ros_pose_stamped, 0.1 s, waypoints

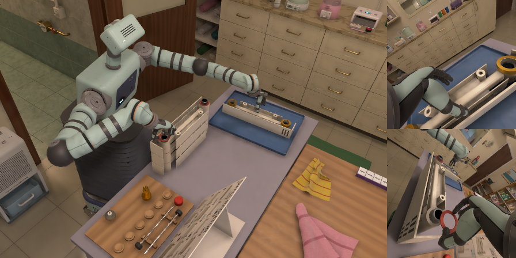R 426 -232 1058, 0 -1 -100, 74 67 0, 25, tips 13 14 91, 13 64 92, 5 38 53. L 733 275 931, 24 -14 -96, -17 -98 10, 66, tips 13 0 104, 18 -79 106, 3 -79 105. Base. Camera 821 -1034 1968, -23 68 -69, 93 36 4
right_pose: {position: {x: 0.4259, y: -0.2317, z: 1.0575}, orientation: {x: 0.406, y: 0.914, z: -0.003, w: 0.004}}
right_gripper: {position: 0.0246}
right_thumb: {thumb_x: 0.0133, thumb_y: 0.0139, thumb_z: 0.0909}
right_index: {index_x: 0.0133, index_y: 0.0642, index_z: 0.0917}
right_middle: {middle_x: 0.0053, middle_y: 0.0379, middle_z: 0.0526}
left_pose: {position: {x: 0.7332, y: 0.2750, z: 0.9307}, orientation: {x: 0.987, y: -0.078, z: 0.125, w: 0.062}}
left_gripper: {position: 0.0660}
left_thumb: {thumb_x: 0.0128, thumb_y: -0.0002, thumb_z: 0.1044}
left_index: {index_x: 0.0181, index_y: -0.0788, index_z: 0.1055}
left_middle: {middle_x: 0.0029, middle_y: -0.0787, middle_z: 0.1054}
base: {forward: 0.0000, left: 0.0000, turn_left: 0.000}

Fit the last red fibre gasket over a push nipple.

right_pose: {position: {x: 0.4148, y: -0.2097, z: 1.0480}, orientation: {x: 0.388, y: 0.922, z: -0.001, w: 0.000}}
right_gripper: {position: 0.0093}
right_thumb: {thumb_x: 0.0133, thumb_y: 0.0227, thumb_z: 0.0887}
right_index: {index_x: 0.0145, index_y: 0.0552, index_z: 0.0886}
right_middle: {middle_x: 0.0053, middle_y: 0.0379, middle_z: 0.0525}
left_pose: {position: {x: 0.7335, y: 0.2751, z: 0.9307}, orientation: {x: 0.987, y: -0.081, z: 0.126, w: 0.062}}
left_gripper: {position: 0.0668}
left_thumb: {thumb_x: 0.0130, thumb_y: 0.0003, thumb_z: 0.1044}
left_index: {index_x: 0.0181, index_y: -0.0790, index_z: 0.1055}
left_middle: {middle_x: 0.0030, middle_y: -0.0789, middle_z: 0.1054}
base: {forward: 0.0000, left: 0.0000, turn_left: -0.001}
